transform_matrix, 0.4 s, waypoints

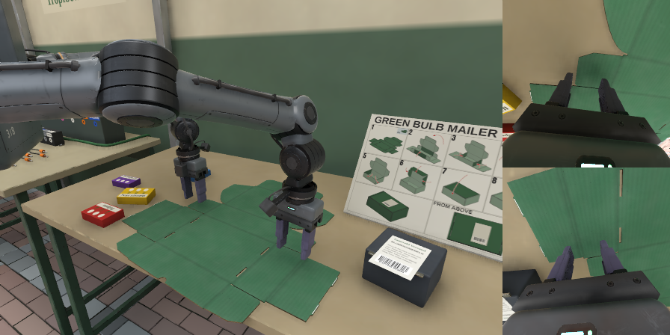R 623 -288 49, -4 4 -100, -57 82 6, 50. L 457 66 35, 4 -6 -100, 57 -82 7, 50. Base. Camera 374 -795 458, 28 89 -37, 95 -31 -3
right matrix: -0.823 -0.566 -0.041 0.623 -0.568 0.822 0.041 -0.288 0.010 0.057 -0.998 0.049; gripper: 0.050
left matrix: 0.817 0.575 0.042 0.457 0.576 -0.815 -0.059 0.066 0.000 0.072 -0.997 0.035; gripper: 0.050
base: 0.000 0.000 0.000

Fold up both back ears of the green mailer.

right matrix: -0.819 -0.571 -0.054 0.670 -0.574 0.817 0.058 -0.244 0.011 0.079 -0.997 0.041
left matrix: 0.817 0.575 0.044 0.457 0.577 -0.815 -0.059 0.066 0.002 0.074 -0.997 0.019
